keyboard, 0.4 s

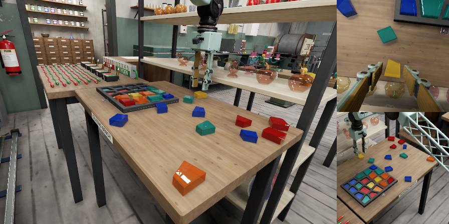R 174 201 882, 0 100 0, -58 0 82, 60. Camera 1073, 2 38 92, 100 -6 0

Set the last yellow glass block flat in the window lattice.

> a2 f17
